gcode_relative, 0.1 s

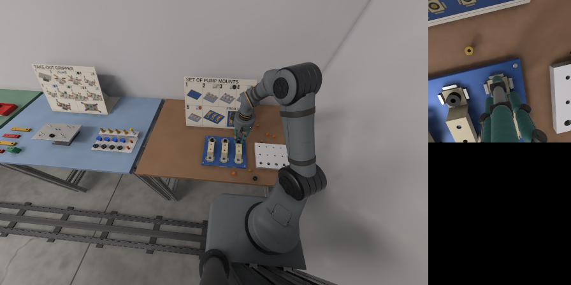R 505 69 899, 0 0 -100, 50 -87 0, 29. Base. Head 5 56. Camera 11 175 1586, 56 5 -83, 9 -100 0

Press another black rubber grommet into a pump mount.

G91 G1 X-3.5 Y-1.5 Z16.9 A0.0 B-0.1 C1.0 S33.7
